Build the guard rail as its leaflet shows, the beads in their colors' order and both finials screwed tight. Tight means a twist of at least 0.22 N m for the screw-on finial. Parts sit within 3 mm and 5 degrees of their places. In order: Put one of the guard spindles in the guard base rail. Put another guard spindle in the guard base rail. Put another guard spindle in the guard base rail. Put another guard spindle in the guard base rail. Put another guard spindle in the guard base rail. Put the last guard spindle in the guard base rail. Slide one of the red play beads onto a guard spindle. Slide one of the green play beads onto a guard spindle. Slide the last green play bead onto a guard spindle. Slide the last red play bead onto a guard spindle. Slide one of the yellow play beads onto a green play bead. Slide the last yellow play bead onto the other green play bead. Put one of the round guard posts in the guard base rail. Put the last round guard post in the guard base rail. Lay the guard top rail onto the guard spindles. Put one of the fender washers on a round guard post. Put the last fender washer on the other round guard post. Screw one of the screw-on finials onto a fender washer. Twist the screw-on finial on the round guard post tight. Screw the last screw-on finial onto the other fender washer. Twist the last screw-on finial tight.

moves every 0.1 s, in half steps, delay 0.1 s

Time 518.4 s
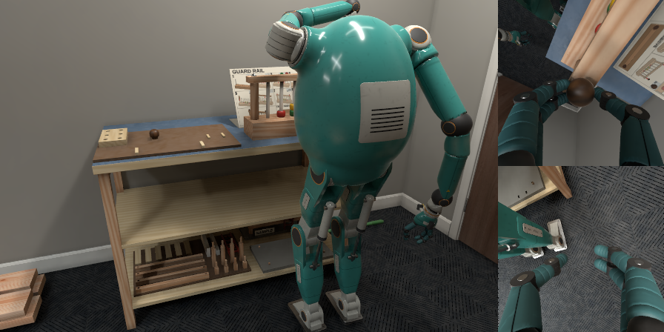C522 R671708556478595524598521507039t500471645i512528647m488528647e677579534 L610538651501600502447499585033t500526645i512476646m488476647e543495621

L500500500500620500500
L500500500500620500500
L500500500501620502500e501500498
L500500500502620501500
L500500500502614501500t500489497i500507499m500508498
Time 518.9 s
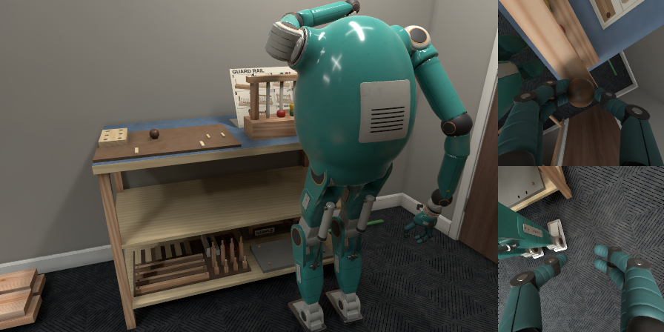C522 R671708556478594524598521507039t500471645i512528647m488528647e677579534 L610538651501600502562498579033t500526645i512476646m488476647e543496621

L500500500500576500500t500496499i500502499m500503499
L500500500500534500500t500501500i500499500m500499500
Lt500502500i500498500m500498500
Lt500503500i500497500m500497500
Lt500503500i500497500m500497500
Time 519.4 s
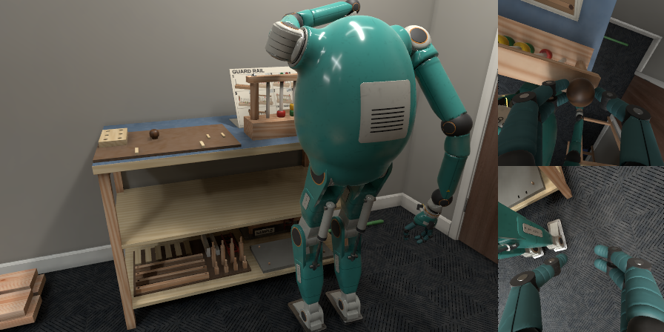C522 R671708556478595524598521507039t500471645i512528647m488528647e677579534 L610538651501600502585498552038t500529646i512474647m488474647e543497622

hold
L500500500500492500500t500501500m500498500
L500500500498454501500i500499500
L500498500498414501500e499492498
L500498500499396498500
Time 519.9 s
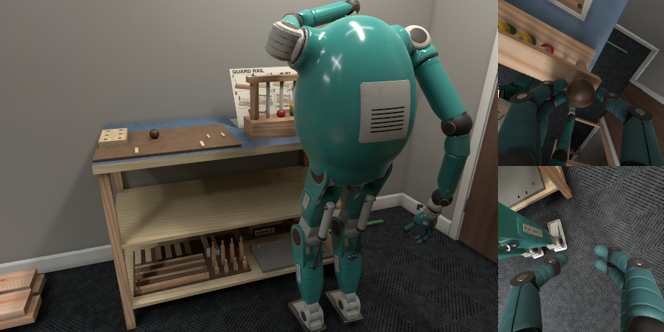C522 R671708556478595524598521507039t500471645i512528647m488528647e677579534 L610538651501600501563499577042t500531646i512471647m488471647e544496621

L500500500499390498500
L500502500499390498500
L500500500498390501500e501492498
L500500500498390501500
L500500500499390498500
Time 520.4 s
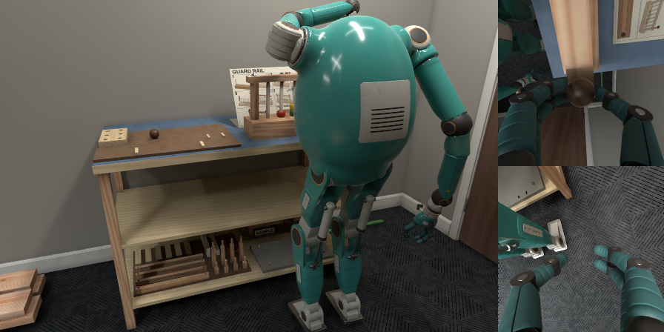C522 R671708556478595524598521507039t500471645i512528647m488528647e677579534 L610538651501600501458499591042t500531646i512471647m488471647e543495621

L500502500499388498500
L500500500498390499500e499490498
L500498500498390501500
L500498500500390500500
L500500500499390498500
